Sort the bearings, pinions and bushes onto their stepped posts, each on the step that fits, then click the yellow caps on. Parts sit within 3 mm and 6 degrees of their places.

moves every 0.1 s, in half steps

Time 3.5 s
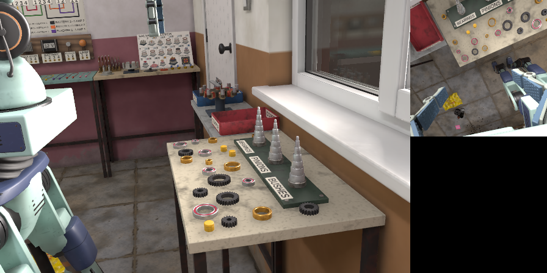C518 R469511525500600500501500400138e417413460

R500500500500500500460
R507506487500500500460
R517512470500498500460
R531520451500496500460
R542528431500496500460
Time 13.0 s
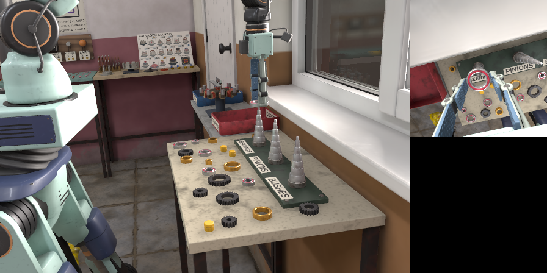C518 R537559530500600500517500402054e471444493

R500580500
R500592500
R500580500
R500558500
R500530500
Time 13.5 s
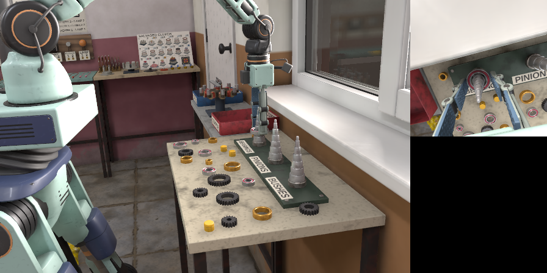C518 R537581530500600500517500402054e478455497

hold
hold
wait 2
R498502499
R498506499
R500514500
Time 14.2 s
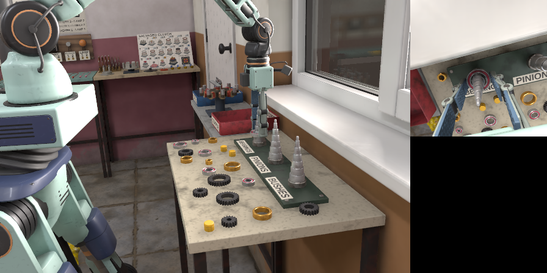C518 R537582530500600500517500402054e478456497

R500520500
R500522500
R500518500
R500510500
hold
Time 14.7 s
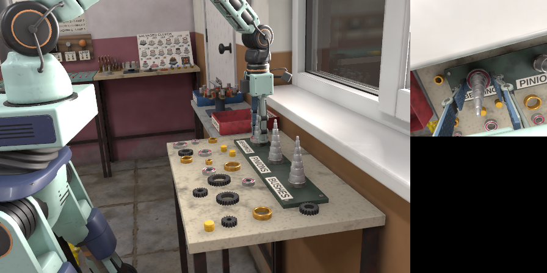C518 R536587530500600500517500402054e479458498

hold
R500502500500500500511
hold
hold
hold
R494488501
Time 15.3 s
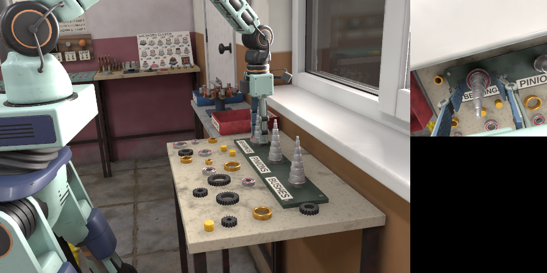C518 R537587530500600500517500402065e479458498

R487466501
R462452502
R429456503500498500500
R408472508500496500500
R400488517499494502500
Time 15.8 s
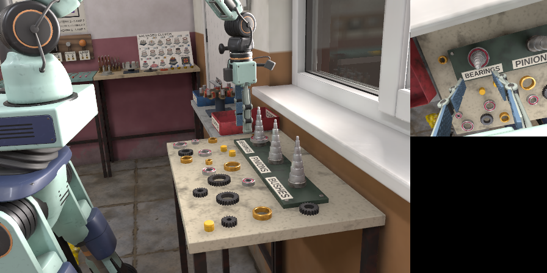C518 R522578531501600500519500402065e470445497

R396502522499496502497
R398512525499496502497
R399516528499496502500
R399518531499496502500
R401522532500496500500
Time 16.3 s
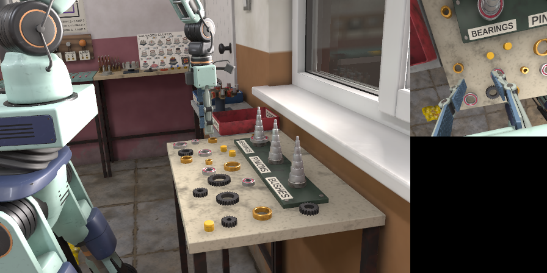C518 R494580539500600500523500403062e457439504

R405524530500496500500
R415530525500496503500
R443534518
R469528510
hold
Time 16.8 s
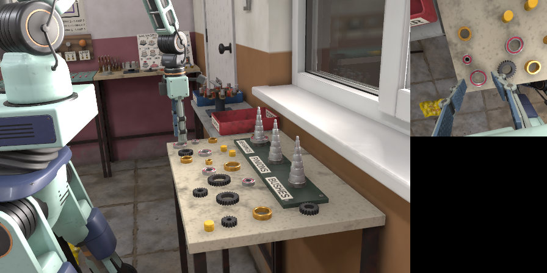C518 R476588545500600500525500403062e450441512

hold
hold
hold
R500514500
R499526502
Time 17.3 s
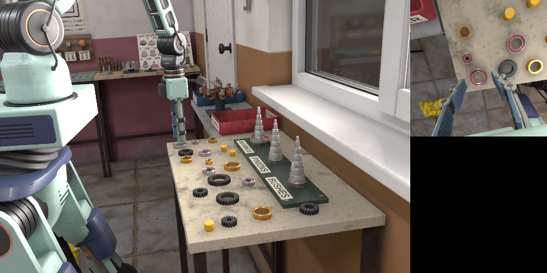C518 R475589545500600500525500403062e451442512

R499524502
R500514500500500500472
R501508498
hold
hold
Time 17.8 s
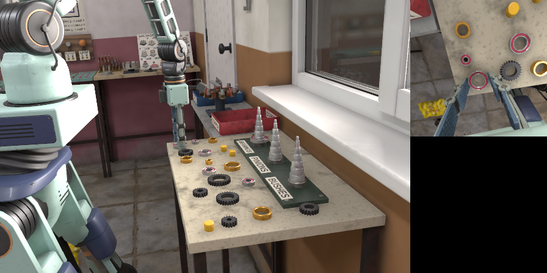C518 R475593545500600500525500403045e452445514

hold
hold
hold
R506478499
R514454498
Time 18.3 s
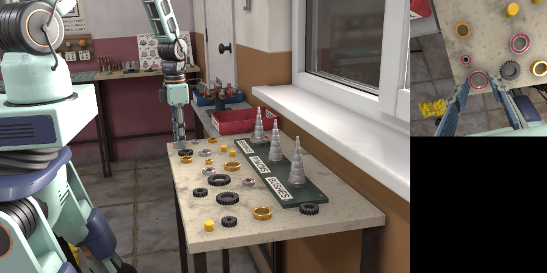C518 R475593545500600500525500403044e452443513

R536440491500502500500
R559438486
R577442481500504500500
R583450481
R587454481498504499500
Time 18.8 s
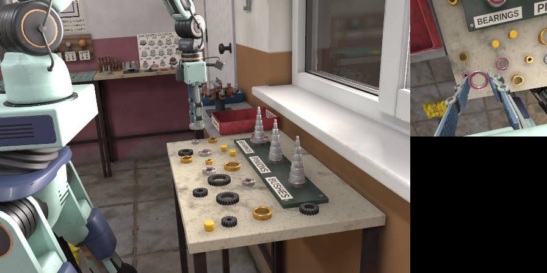C518 R492576541500600500523500403044e455436503

R587454481
R586456480500502500500
R586456480500504500500
R587458481
R587458481501504498500
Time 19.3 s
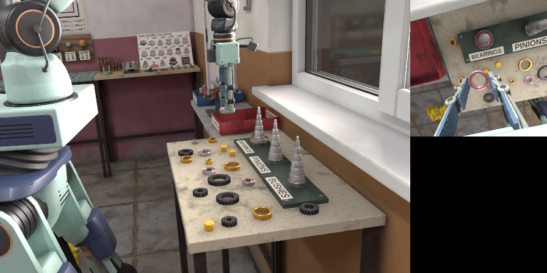C518 R516563535499600500520500402044e462437496

R587464478501504498500
R584472479
R569490486500502500500
R546506491
R522508496500502497500
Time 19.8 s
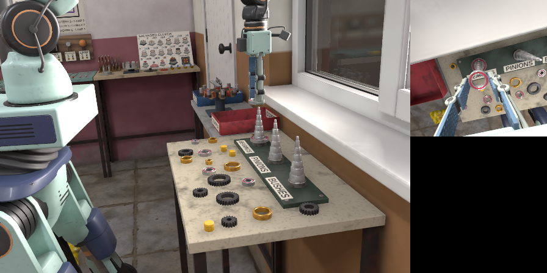C518 R535558531499600500518500402044e471443493

hold
hold
hold
R500520500
R500540500
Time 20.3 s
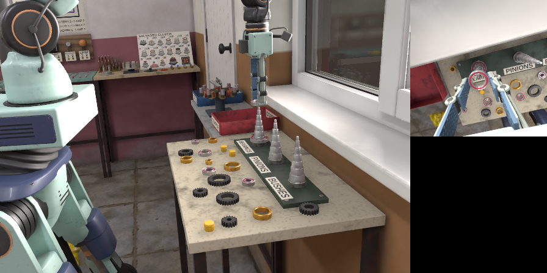C518 R537560530500600500517500401044e471444494

R500562500
R500572500
R500570500
R500554500
R500538500
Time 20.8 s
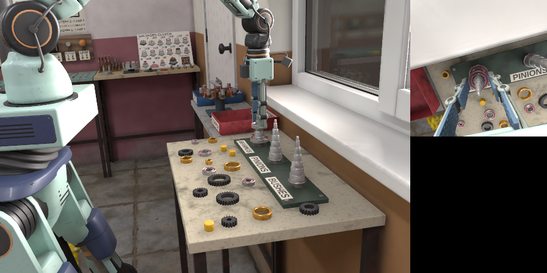C518 R537578530500600500517500401044e477453497

R500526500
R500522500
R500518500
R500510500
hold
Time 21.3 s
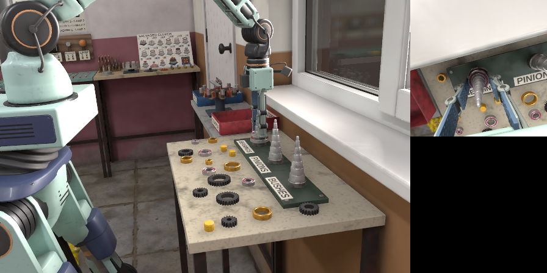C518 R537583530500600500517500401045e478456498

hold
R500502500500500500512
hold
hold
hold
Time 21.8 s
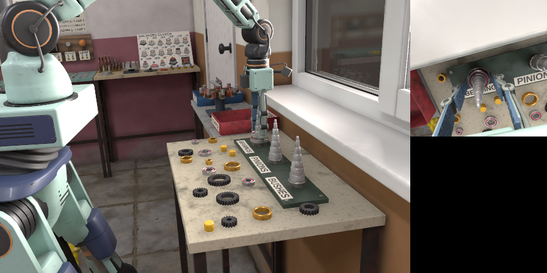C518 R537583530500600500517500401057e478456498

R493490500
R482476497
R457474494
R425486488
R403502485
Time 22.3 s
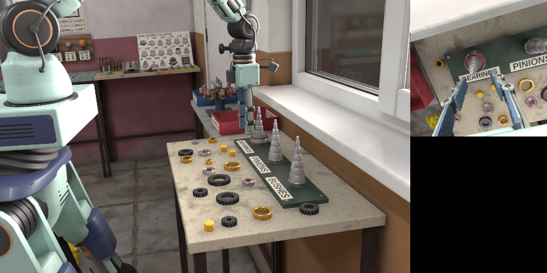C518 R527579529500600500517500401057e473448497

R396512484
R395520482
R394526483
R413528487
R440532491
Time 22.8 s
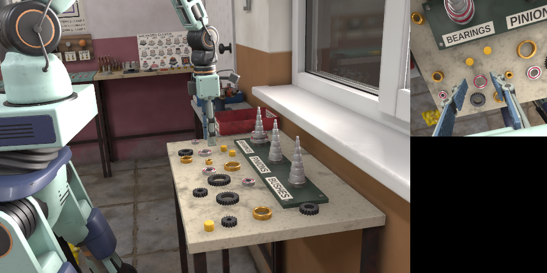C518 R498586525501600500517500401057e463439499

R466528493
R487514498
hold
R500500500
hold
R500508500
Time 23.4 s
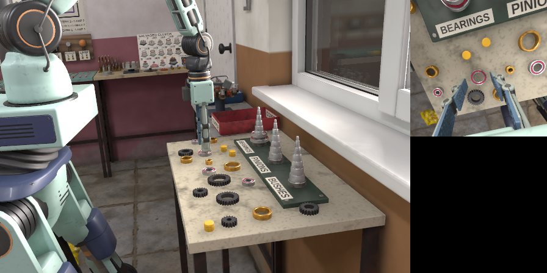C518 R495589524500600500517500401057e463440500

R500520500
R502524501
R502518501
R500510500500500500472
R500504500
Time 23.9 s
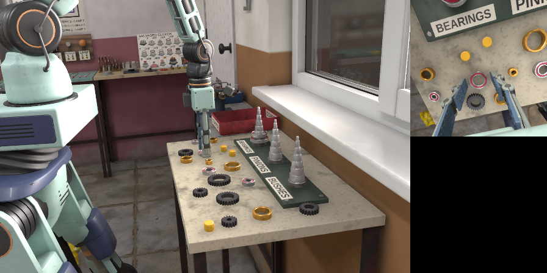C518 R495593524500600500517500401056e465444502

hold
hold
hold
hold
hold
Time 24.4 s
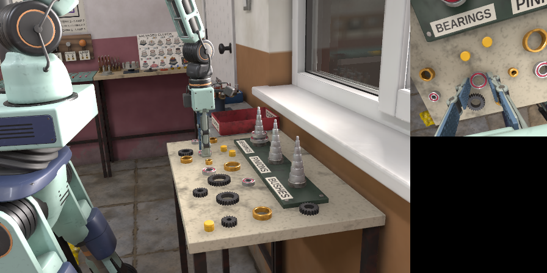C518 R495593524500600500517500401041e465444502

R504474501
R515448503
R536428504
R557422509
R572422512
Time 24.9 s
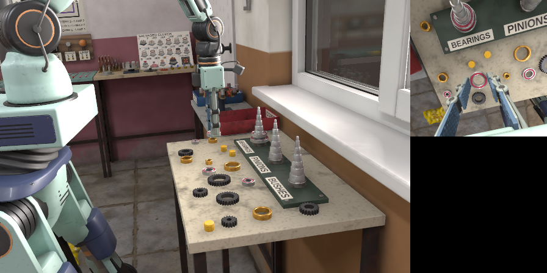C518 R504577526500600500517500401041e462437496

R580428513
R582430512
R582436512
R584444513
R584454513
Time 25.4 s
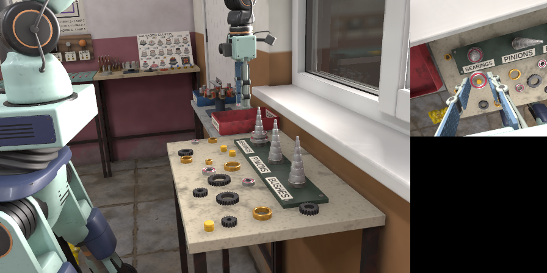C518 R527559529499600500517500401041e465438492

R571478511
R550502509
R527510504
hold
hold
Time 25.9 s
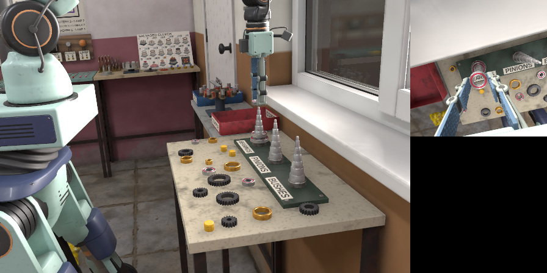C518 R537559530500600500517500401041e471444493

hold
R499516502
R499532502
R500550500
R500558500
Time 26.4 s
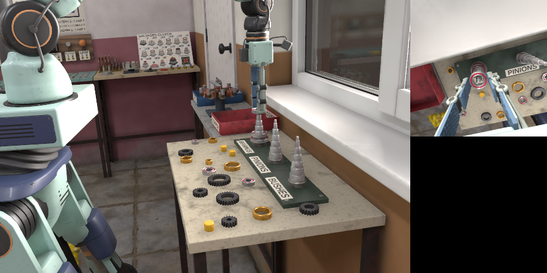C518 R537567530500600499517499401041e473446495

R500556500
R500544500
R500532500
R500524500
R500522500
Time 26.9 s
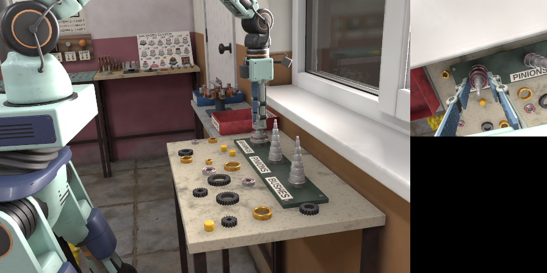C518 R537577530500600500517500401041e476452497

R500518500
R500510500
R500504500
hold
hold
R500502500500500500511
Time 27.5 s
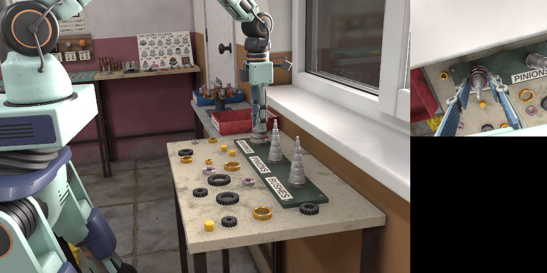C518 R537579530500600500517500401041e477454497

hold
hold
hold
R496488499500502500500
R488470499500504500500
